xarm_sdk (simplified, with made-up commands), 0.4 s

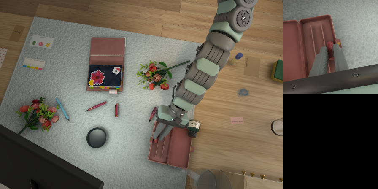R 611 20 49, 59 -27 -76, -3 -95 31, 15. Base. Camera 684 -30 891, -26 -6 -96, -19 98 -1
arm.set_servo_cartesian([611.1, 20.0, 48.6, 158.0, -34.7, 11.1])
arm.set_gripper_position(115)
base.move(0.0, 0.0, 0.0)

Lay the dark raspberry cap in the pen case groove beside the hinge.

arm.set_servo_cartesian([611.6, 19.0, 49.2, 157.9, -34.8, 11.1])
arm.set_gripper_position(231)
